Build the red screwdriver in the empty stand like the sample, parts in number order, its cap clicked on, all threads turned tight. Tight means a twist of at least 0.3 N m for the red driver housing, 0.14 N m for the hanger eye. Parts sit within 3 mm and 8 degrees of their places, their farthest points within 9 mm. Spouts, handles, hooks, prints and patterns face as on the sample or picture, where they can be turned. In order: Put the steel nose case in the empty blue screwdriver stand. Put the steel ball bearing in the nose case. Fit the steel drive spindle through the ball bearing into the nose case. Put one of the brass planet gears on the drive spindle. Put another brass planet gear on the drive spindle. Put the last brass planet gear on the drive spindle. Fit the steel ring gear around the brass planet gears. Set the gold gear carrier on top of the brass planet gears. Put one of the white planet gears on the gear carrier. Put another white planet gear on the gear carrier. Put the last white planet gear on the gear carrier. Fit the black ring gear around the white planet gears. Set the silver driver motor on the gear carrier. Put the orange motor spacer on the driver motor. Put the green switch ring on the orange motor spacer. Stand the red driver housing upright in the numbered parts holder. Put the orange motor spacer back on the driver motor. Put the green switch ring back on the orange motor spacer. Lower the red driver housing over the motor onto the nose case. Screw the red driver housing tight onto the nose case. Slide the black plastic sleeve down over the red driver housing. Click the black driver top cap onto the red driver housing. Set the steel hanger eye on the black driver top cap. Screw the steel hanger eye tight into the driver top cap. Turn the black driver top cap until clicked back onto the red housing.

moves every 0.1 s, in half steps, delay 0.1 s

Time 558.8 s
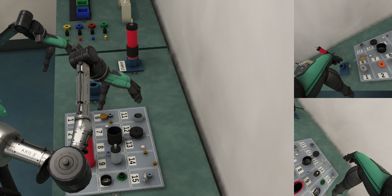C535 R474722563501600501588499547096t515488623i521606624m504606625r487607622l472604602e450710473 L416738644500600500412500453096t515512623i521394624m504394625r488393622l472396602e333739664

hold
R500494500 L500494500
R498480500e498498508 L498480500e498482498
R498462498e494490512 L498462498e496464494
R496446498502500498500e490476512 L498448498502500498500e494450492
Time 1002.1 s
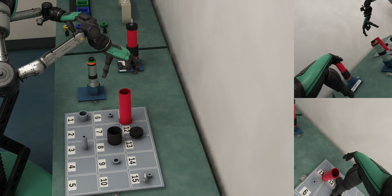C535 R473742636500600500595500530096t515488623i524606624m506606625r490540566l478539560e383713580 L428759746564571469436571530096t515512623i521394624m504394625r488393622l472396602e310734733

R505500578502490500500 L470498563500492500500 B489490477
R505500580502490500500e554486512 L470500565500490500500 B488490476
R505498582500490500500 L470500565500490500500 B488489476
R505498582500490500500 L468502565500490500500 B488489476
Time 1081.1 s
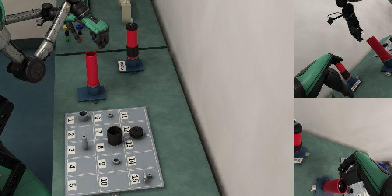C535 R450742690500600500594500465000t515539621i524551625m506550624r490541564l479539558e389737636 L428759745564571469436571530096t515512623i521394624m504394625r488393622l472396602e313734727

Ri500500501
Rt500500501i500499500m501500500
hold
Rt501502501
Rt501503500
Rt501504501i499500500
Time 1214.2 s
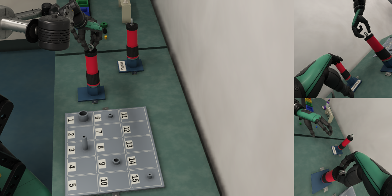C535 R440740686500600500562500579025t515527625i524566625m506567625r490540566l478539559e427673582 L428759745564571469436571530096t515512623i521394624m504394625r488393622l472396602e313734727

hold
R500500502t500503500i500497500m500498500
Rt500506500i500495500m500495500
R500500502i500495500m500495500
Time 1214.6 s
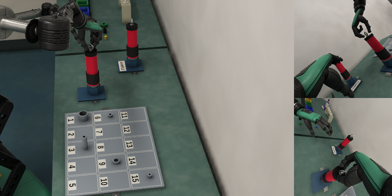C535 R440740686500600500562500578024t515528625i524566626m506566625r490540566l478539559e427673582 L428759745564571469436571530096t515512623i521394624m504394625r488393622l472396602e313734727

Rt500505500i500494500m500495500
Rt500505500i500494500m500495500
Rt500505500i500494500m500495500
Rt500501500i500494500m500495500
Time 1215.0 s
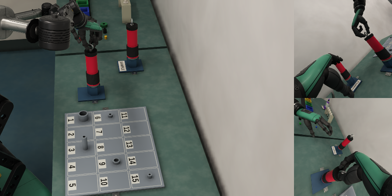C535 R440740686500600500562500578010t515534625i524558626m506560626r490540566l478539559e427673583 L428759745564571469436571530096t515512623i521394624m504394625r488393622l472396602e313734727

Ri500494500m500495500
R500500500500506500500t500503499i500498499m500499499
R500500500500514500500t502521493i498492496m500492496r500500498l501500499
R500500500500526500500t504534484i496487493m499486492r500500497l501500497
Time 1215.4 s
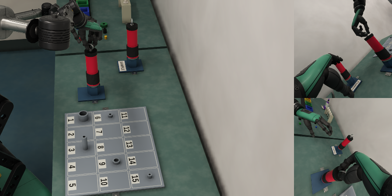C535 R440740686500600500563500578004t515535625i524552626m506556626r490540566l478539559e428673583 L428759745564571469436571530096t515512623i521394624m504394625r488393622l472396602e313734727

R502500502500538500500t506535482i496485492m498484491r500500497e511494526
R502500502500546500500t508527486i496483492m498485491r500500497l501500497
R500498502498548500500t509530483i497482490m496483489r500500497
R500498502498546500500t511534480i495482490m495481489r500500497l500501498
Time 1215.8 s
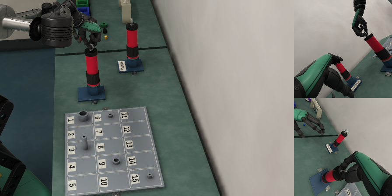C535 R441740686500600501580499560000t511544622i523550624m509554625r490540563l479539556e429672587 L428759745564571469436571530096t515512623i521394624m504394625r488393622l472396602e313734727

R502498502498542500500t513535477m496479486r500500497l500500498
R502498500498528500500t516535478m497478486l500501498
Rt512536477i495483490m497479487r500501497l500501498
hold
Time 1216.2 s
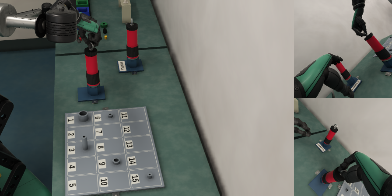C535 R441740687500600501593499536000t509545621i523548623m507554624r490540559l479540553e431673594 L428759745564571469436571530096t515512623i521394624m504394625r488393622l472396602e313734727

Ri495483491l500501499
Rt509528485i496487494m498483491r500501499
Rt503510496i498496498m499494497r500500501
Rt500499500i501500499m500501500l500499501
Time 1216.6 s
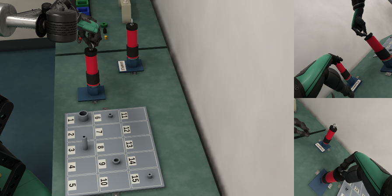C535 R441739687500600501594499535000t508546621i522549624m507555625r490541557l478541552e432673594 L428759745564571469436571530096t515512623i521394624m504394625r488393622l472396602e313734727

R498502496t501498500i501500499
Rt501498500i501501500m500501500
Rt501498500i500502500m500502500
Rt502495501i501507500m500506500r500500501l501500501
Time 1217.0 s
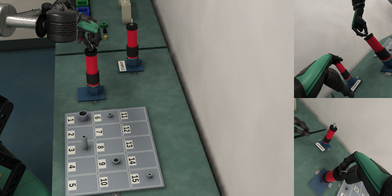C535 R441740686500600501593500535000t508542621i524551624m507557625r490541558l478540552e432673594 L428759745564571469436571530096t515512623i521394624m504394625r488393622l472396602e313734727

Rt505485502i500516500m500513500r500500502l500500503
Rt505480502i500519501m500515500
Rt504480502i500520502m500517501r500500502l500500503
Rt502481501i500518501m500516500r500500502l500500503
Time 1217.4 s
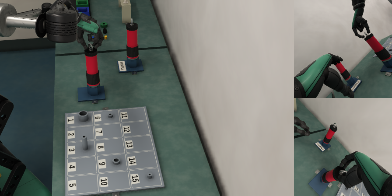C535 R441740686500600500593500536030t513525624i524569625m507572625r490541560l478540555e432673594 L428759745564571469436571530096t515512623i521394624m504394625r488393622l472396602e313734727

Rt502487500i500513500l500500502
Rt501492500r500500502l500500502
Rr500500502
Rr500500502
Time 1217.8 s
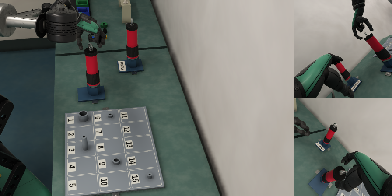C535 R441740686500600500593500536061t515509624i524585625m507585625r490541563l478540558e432673594 L428759745564571469436571530096t515512623i521394624m504394625r488393622l472396602e313734727

Rr500500502l501499501
Rr500499502
hold
R500500500500498500500
R500500500500494500500
R500500500500490500500
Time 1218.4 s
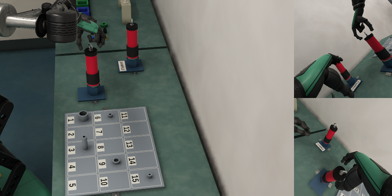C535 R441740687500600500593500537062t515508624i524585625m507585625r490540566l479539559e432673594 L428759745564571469436571530096t515512623i521394624m504394625r488393622l472396602e313734727

R500498498500486500500
R500498498500482500500
R500500498500480500500
R500500498500476500500
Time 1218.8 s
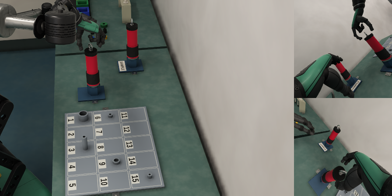C535 R441740686500600500589500546062t515508624i524585625m507585625r490540566l479539559e431673592 L428759745564571469436571530096t515512623i521394624m504394625r488393622l472396602e313734727

R500500498500472500500
R500498500500468500500e491496476
R500500498500468500500 Le500502500
R502498498502468500500e491492476
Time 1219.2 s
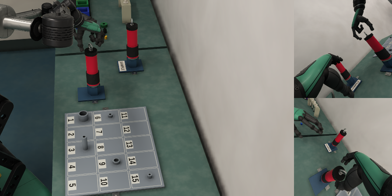C535 R441740686500600500577500564062t515508624i524585625m507585625r490540566l479539559e429673587 L428759745564571469436571530096t515512623i521394624m504394625r488393622l472396602e313734727

R500502498500470502500
R502494500502472500500
R500500498500474502500
R500500498500478500500
